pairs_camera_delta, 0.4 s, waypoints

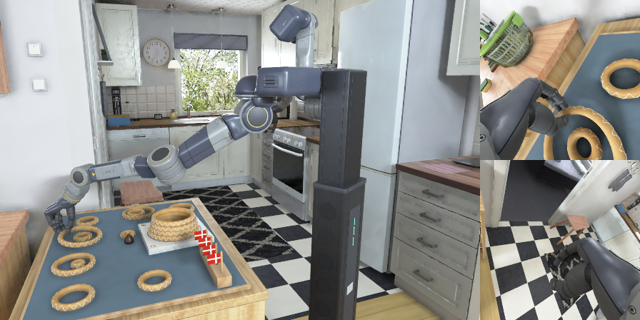R 148 -151 1797, 0 97 23, -87 -11 48, 23, tips 15 28 124, 24 66 125, 6 65 125, -10 40 66, -22 39 60. L -606 242 1219, 0 97 23, 98 4 -18, 8, tips 15 -34 124, 24 -56 125, 7 -58 125, -10 -40 59, -21 -40 53. Base. Camera 547, -1 -97 -22

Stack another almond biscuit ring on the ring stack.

R: position x=+0 y=+0 z=+1 rotation rx=+0.0 ry=+0.7 rz=+0.2 grip=-1 thumb thumb_x=+0 thumb_y=+0 thumb_z=+0 index index_x=+0 index_y=+0 index_z=+0 middle middle_x=+0 middle_y=+0 middle_z=+0 ring ring_x=+0 ring_y=+0 ring_z=-1 little little_x=+0 little_y=+0 little_z=+0 | L: position x=+0 y=-22 z=-5 rotation rx=+0.0 ry=-0.5 rz=-0.1 grip=-8 thumb thumb_x=+3 thumb_y=-23 thumb_z=-9 index index_x=-3 index_y=+11 index_z=-4 middle middle_x=-1 middle_y=+11 middle_z=-5 ring ring_x=+0 ring_y=-1 ring_z=-2 little little_x=+0 little_y=-1 little_z=-2 | base forward=+0 left=+0 turn_left=+0.0
